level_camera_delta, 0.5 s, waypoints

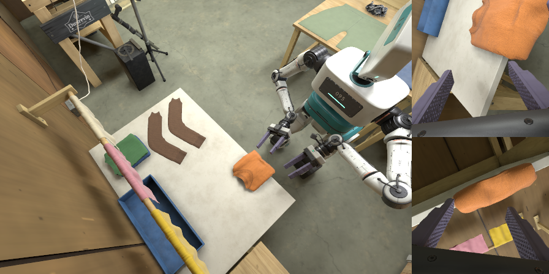R 300 1146 452, -66 8 -75, 61 -53 -59, 85. L 385 1064 296, -77 51 -39, 10 70 71, 90. Base. Camera 1152, -3 91 42, 100 4 0

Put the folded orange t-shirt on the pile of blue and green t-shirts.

R492500509546494551501 L511525522466511504500 B500500500
